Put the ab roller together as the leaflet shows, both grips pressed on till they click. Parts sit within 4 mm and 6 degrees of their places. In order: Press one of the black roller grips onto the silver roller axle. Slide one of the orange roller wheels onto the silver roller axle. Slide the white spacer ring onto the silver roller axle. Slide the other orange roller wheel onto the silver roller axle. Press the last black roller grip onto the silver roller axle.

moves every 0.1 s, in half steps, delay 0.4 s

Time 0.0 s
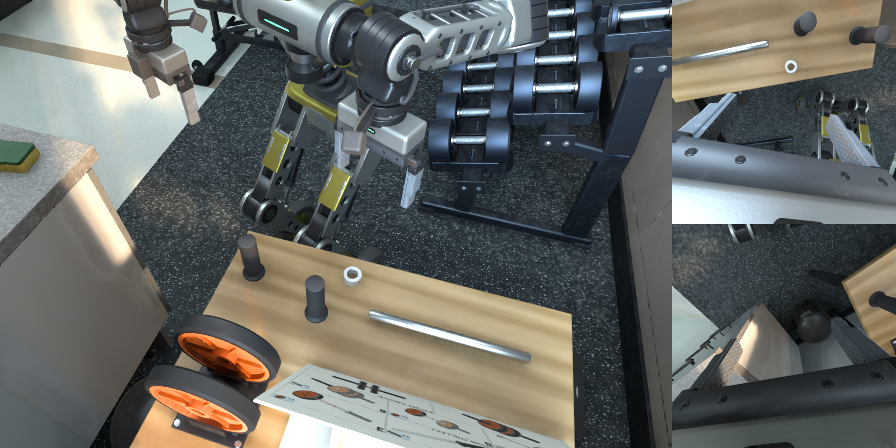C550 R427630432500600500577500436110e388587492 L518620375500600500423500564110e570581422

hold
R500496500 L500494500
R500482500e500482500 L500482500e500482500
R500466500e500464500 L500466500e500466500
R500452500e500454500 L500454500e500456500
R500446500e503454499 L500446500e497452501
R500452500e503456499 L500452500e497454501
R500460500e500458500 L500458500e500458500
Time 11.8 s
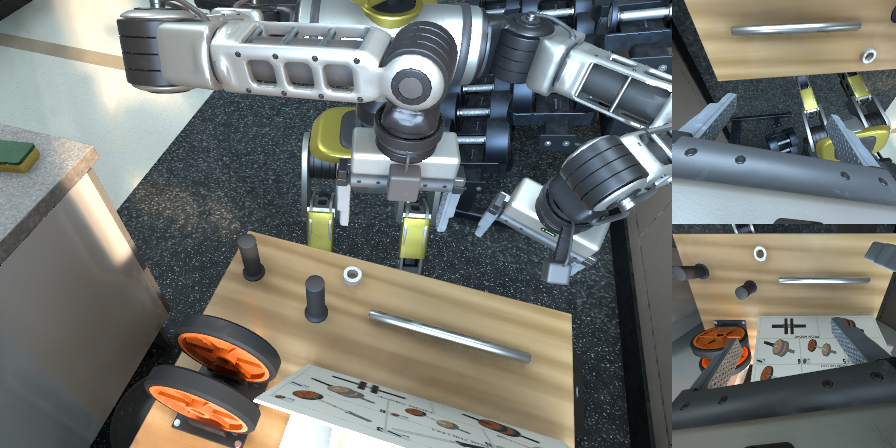C550 R519609347500600500600500491110e453566374 L567631351499597525416486553110e628593374

L500500500
hold
hold
hold
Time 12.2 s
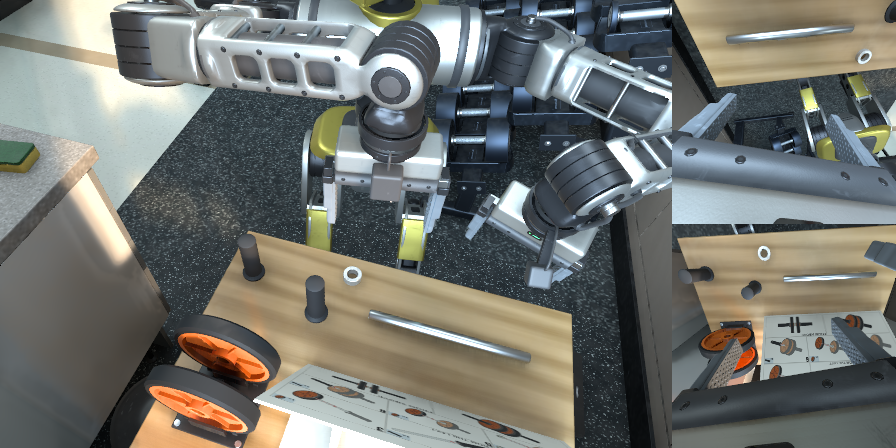C550 R518609347500600500599500489110e452566375 L566631351499597525417486554110e627593373

R501500507500504500460
R501500514500510500460
R502500529500520500460
R504500541500528500500
R505500551500536500500
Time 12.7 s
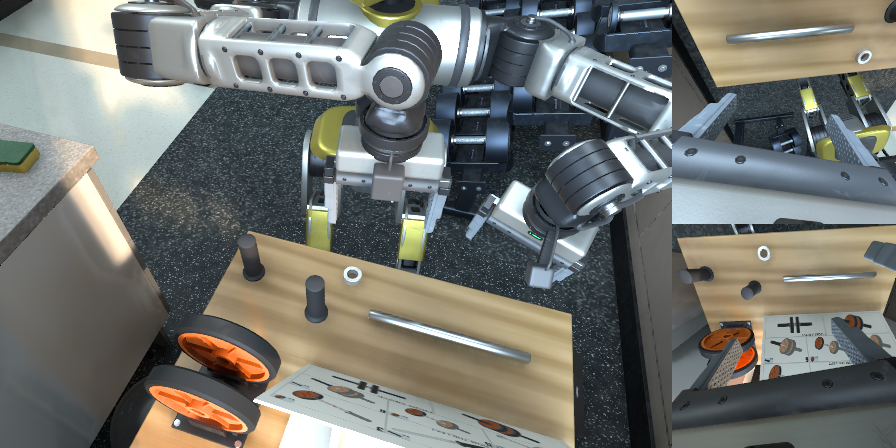C550 R518609347500600500599500489108e452565375 L566631351499597525417485554110e627593373

R508498555500538500500
R509500558500538500500
R507500557500540500500 L498500499500500500460
R507500557501540498500 L489506499498496499460e498490499
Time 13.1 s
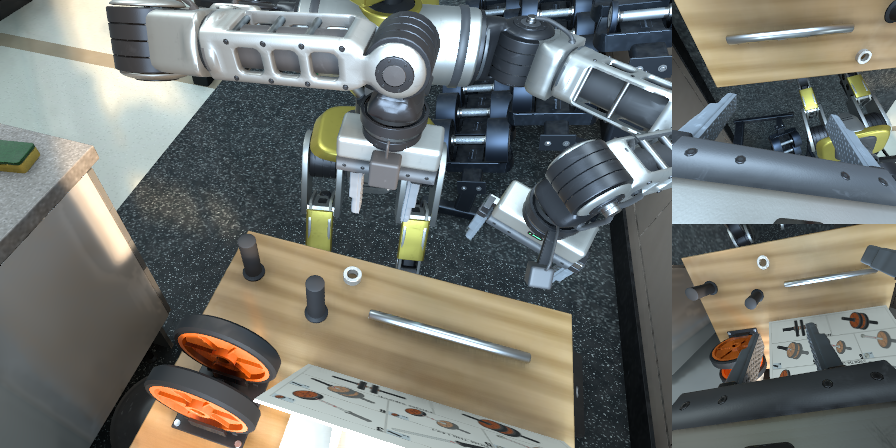C550 R518609354500600500596500473053e450563377 L566631350499597525417485554110e627593373

R505500556501540498500e496472519 L474514497494492499470e491484492
R507500557503540499500 L450528495489484499500e478494483
R507500557502538501500 L427540491486476497500e458500469
R505500551500534500500 L410550488484470496500
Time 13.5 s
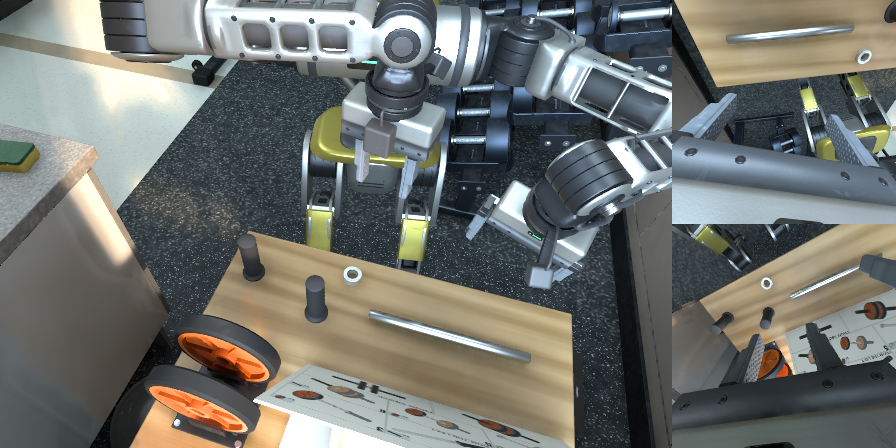C550 R520609366500600499584500446053e449559380 L566631350499597525417485554080e627592372

R503500543500530500500 L404552487481468496500
R502500529500520500500 L400554489481466496500
R503500515500510500500 L401552492481466496500
R502500505501504498500 L399546500485466498500
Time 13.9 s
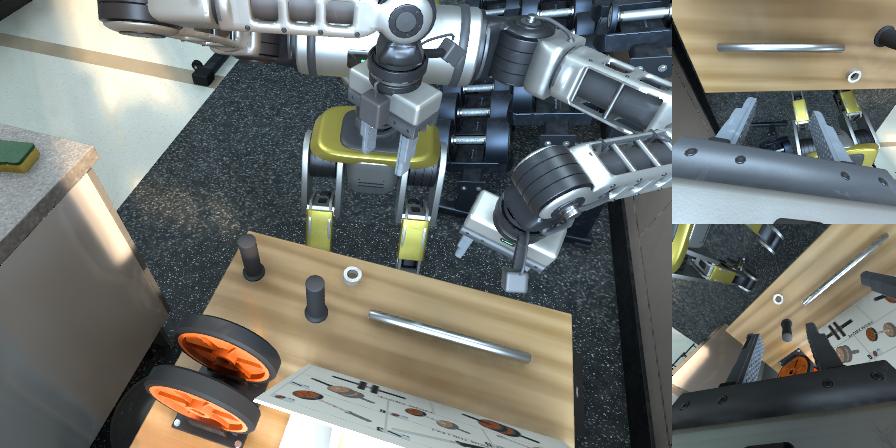C550 R521609378500600500566500425053e449553384 L554638349499599517410492543066e618592366

L397538511489466499500
L395532523496464500500
L395524530497464501500
L398522534499466502500
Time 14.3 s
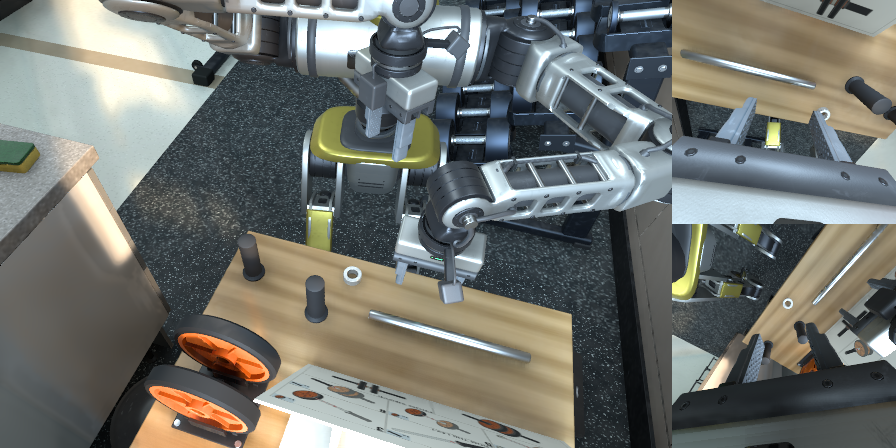C550 R521609384500600499556500417053e449551385 L533649347500600504402499521066e601595358

L403520533499468502500
L422516527500474500500
L445510520500480500500
L472506509
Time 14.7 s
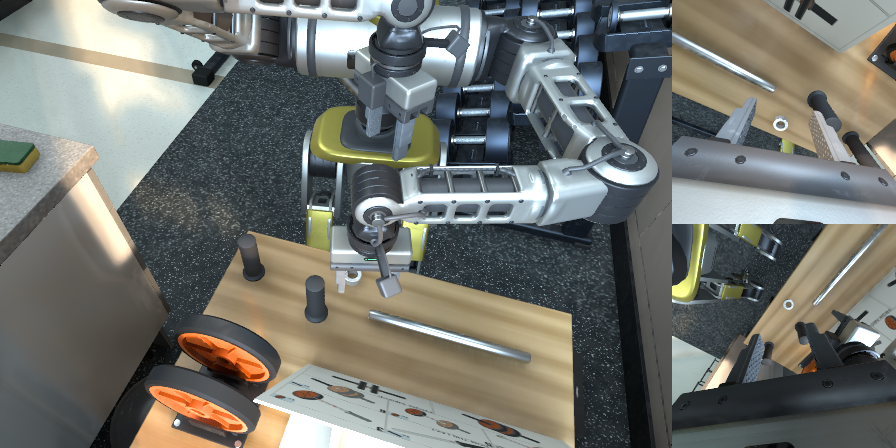C550 R521609384500600500555500417053e449551385 L510655352500600500400500495066e580598355

hold
hold
hold
hold
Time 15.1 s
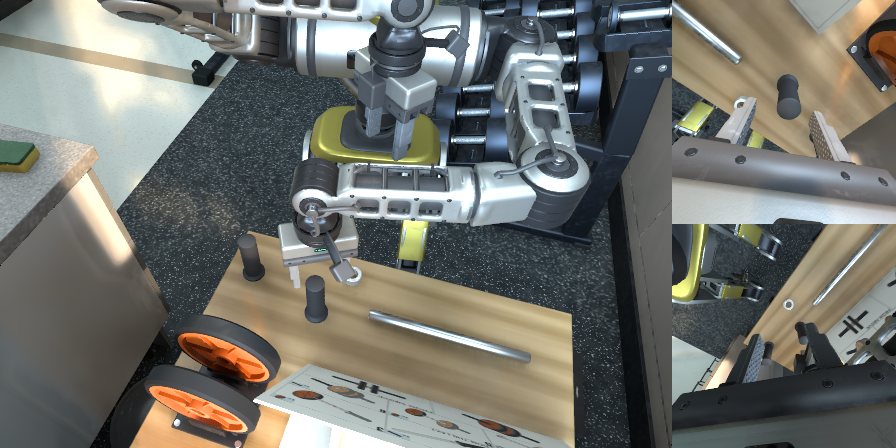C550 R521609384500600500555500417053e449551385 L495658357501600500403501477066e567600356

L500514500
L501534498500498500500
L501560498
L503578499
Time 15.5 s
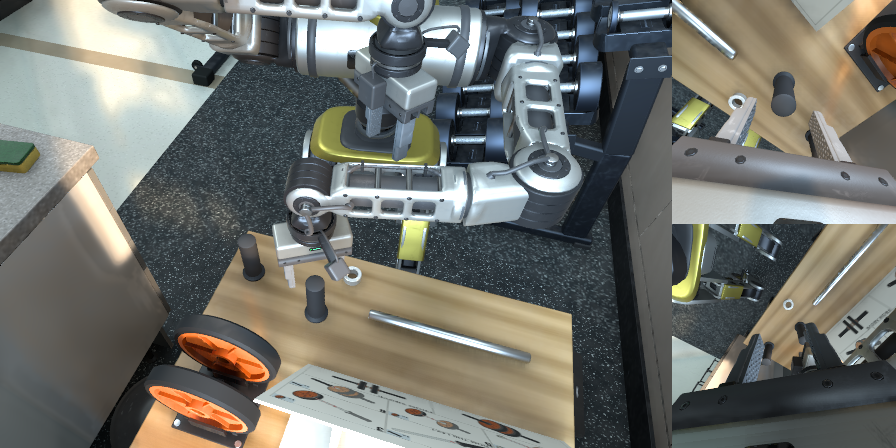C550 R521609384501600500556500417053e449551385 L495658357500600500403500477066e567601356

L502582501499500502500
L500572500
L500550500e495520504
L500530500
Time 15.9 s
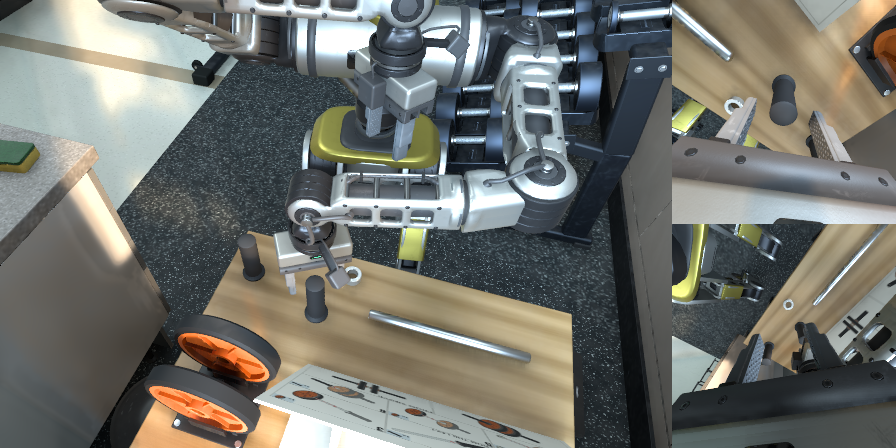C550 R521609384501600500556500417053e449551385 L495668356500600500403500476066e567607356

L500512500
hold
L500500500
L500500500500500500460
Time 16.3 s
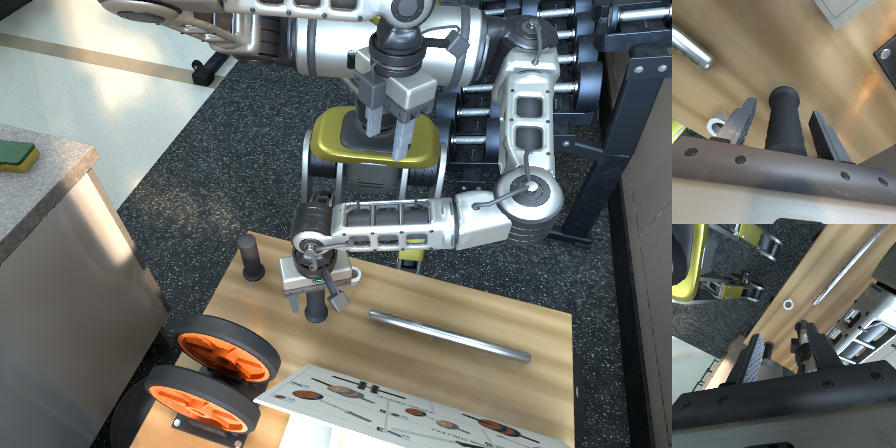C550 R521609384501600500556500417053e449551385 L496681356500600500403500476066e567612357

L500500500500500500460
L500500500500500500460
L500500500500500500490
L500500500500500500490
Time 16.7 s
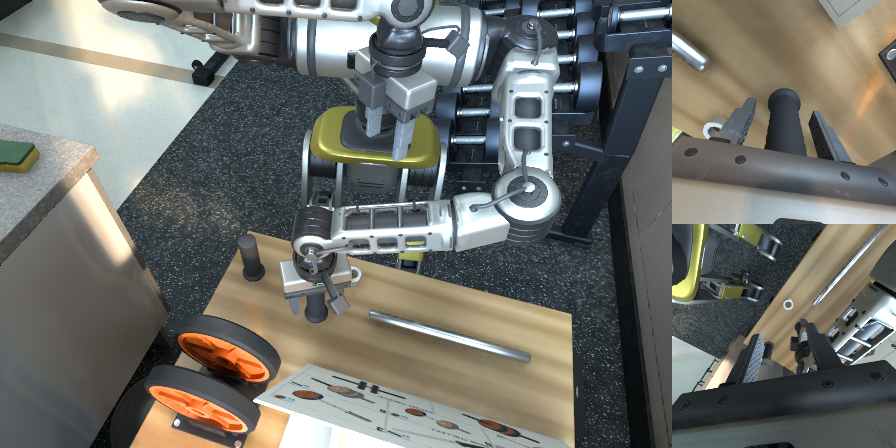C550 R521609384501600500556500417053e449551385 L495682356499600500403499476061e567613357

L500500500500500500490
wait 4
L500490500
L500478500
L502456497500502500500
L506436494500506500500
L511416488500512500500
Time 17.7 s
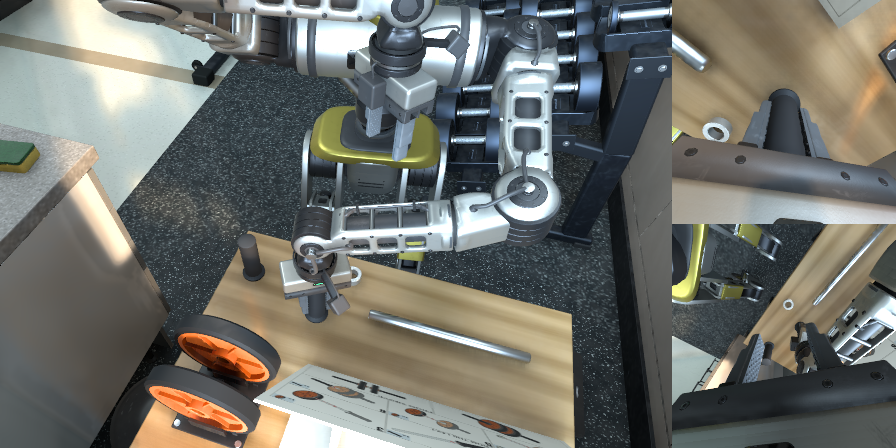C550 R521609384501600500556500417053e449551385 L496682356500600500403500476032e567612357

L517402482501518498500
L521394480501522498500e520438493
L524394477501522498500
L525392475500524500500
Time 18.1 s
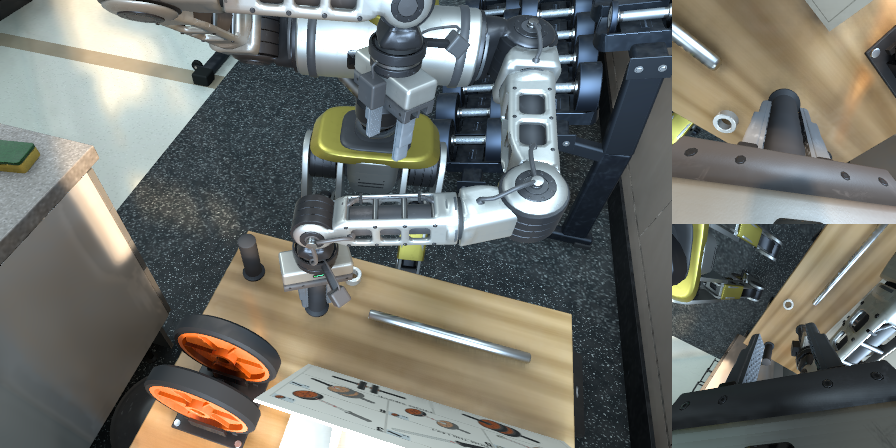C550 R521609384501600500556500417053e449551385 L496671356499600499402499479032e569606356

L524392474500524500500
L523392476501524498500
L523392476501524498500
L524392477500522500500e513440510
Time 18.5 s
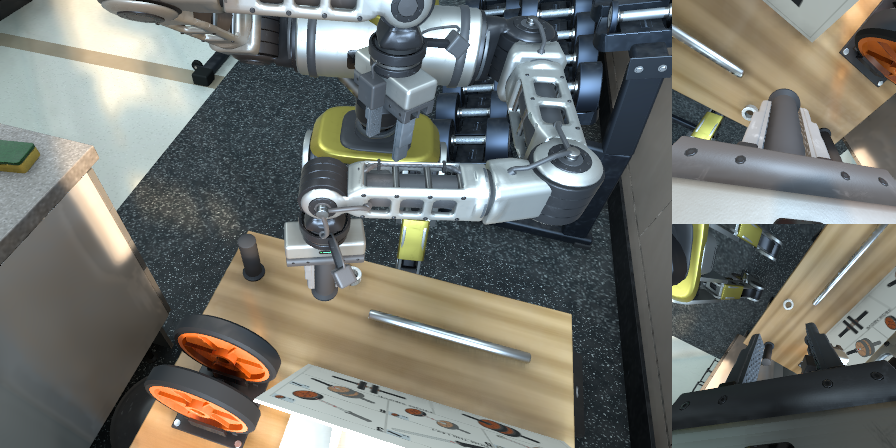C550 R521609384501600500556500417053e449551385 L501649351500600500400500495032e574594355

L524394477500522500500e512424516
L523394476500522500500e508416523
R500502500 L523396476500522500500e504414530
R506510497500504500500 L518412480500518500500e499428530
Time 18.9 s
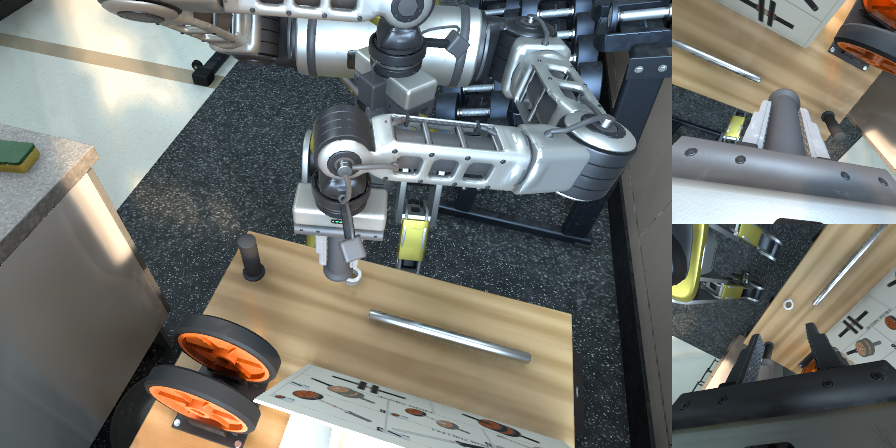C550 R521609384501600500556500417053e449551385 L506625346500600500401500513032e577582356

R514524492500510500500 L515432486498514499500e495454520
R525548484502520501500 L509460492498508499500e496476511
R538570478500528500500 L503482495500504500500e498484508
R548584472500534500500 L502496497
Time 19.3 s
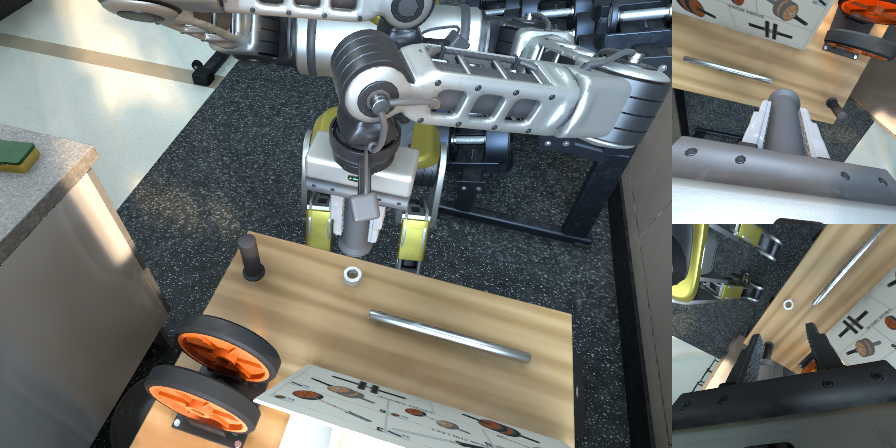C550 R522609383501600500555500417053e450551385 L511603341499600500404499529032e578565362

R550592469500538500500
R551594462500538500500
R550590457498538499500e566534477
R548584447498538499500e562538480
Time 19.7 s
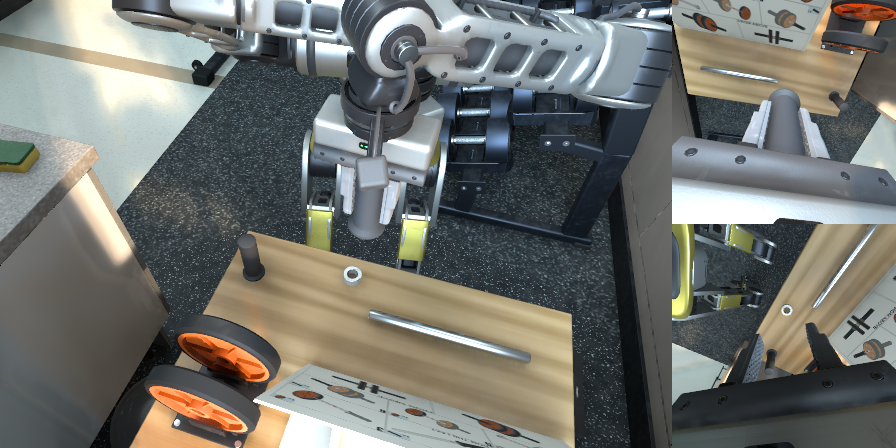C550 R528621380500600500541500409053e459554380 L513595339500600500406500534032e577561364

R545578436498536499500e559546481
R542574425498536499500
R543570421498534499500
R540568421498534499500
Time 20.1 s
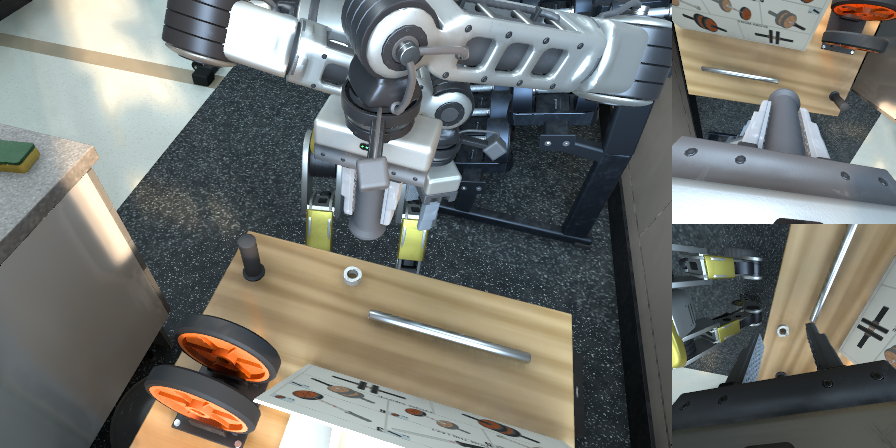C550 R539640372499600500514501401053e473562375 L513596339500600500406500534032e577562364

R539564428498532499500
R531550442498526499500e535574490
R521536459498518499500e518564492
R510518478
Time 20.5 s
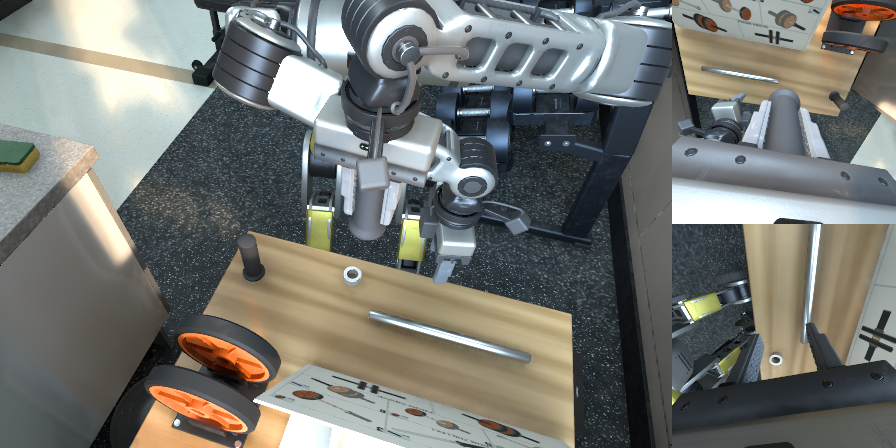C550 R548656356500600500488500401053e485575372 L513595339500600500406500534032e577562364

R502506492
R501500498500500500500
hold
hold
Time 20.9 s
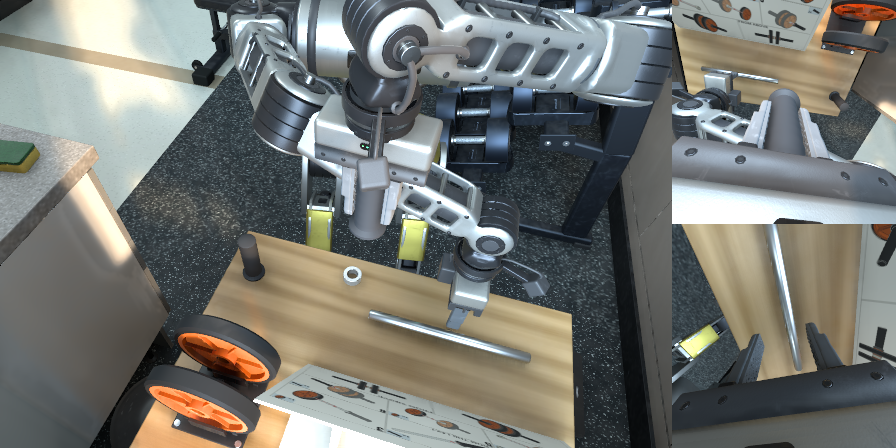C550 R554666345500600500472500404053e491587370 L513595339500600500406500534032e577561364

R500514500
R500534500e497528498
R500560500500502500500e499550497
R500576500e501566498 Le500500500
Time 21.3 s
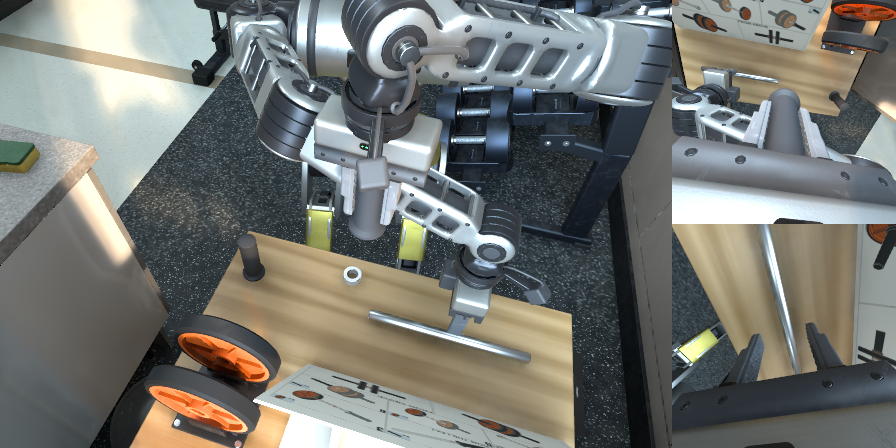C550 R554666345500600500472500404053e491588370 L513596339500600500406500534032e577561364

R502576501e501570503
R502564501e506552506
R500542500e504532505
R498522499e499520502
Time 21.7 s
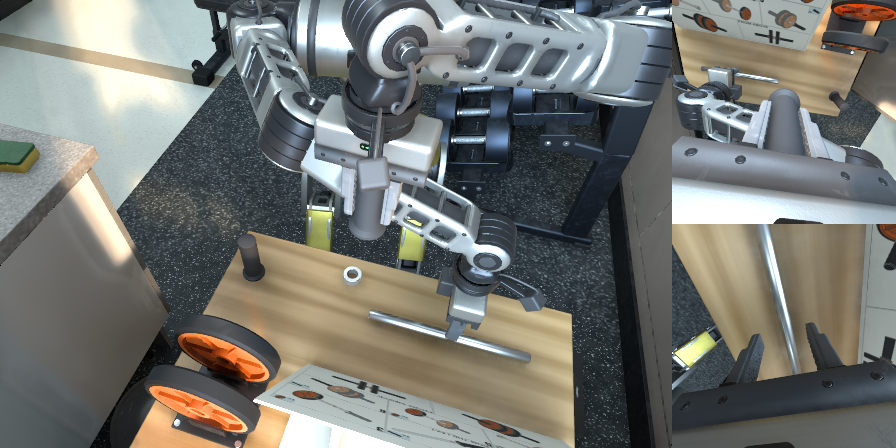C550 R554675345500600500471500404053e491597370 L513596339500600500406500534032e577562364

hold
hold
hold
R500500500500500500460
